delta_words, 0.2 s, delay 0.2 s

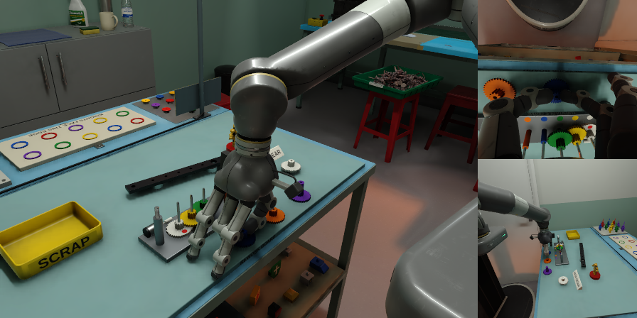R 19 471 552, -6 100 -7, -67 -9 -74, 9, tips 0 -19 158, 30 96 176, 0 14 160, -30 96 176. Base. Camera 493, 1 49 87, 100 -3 0

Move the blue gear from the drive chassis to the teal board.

R up 8 ccw 1 open 5t500497500i500499500m500503500r500499500 B500500500
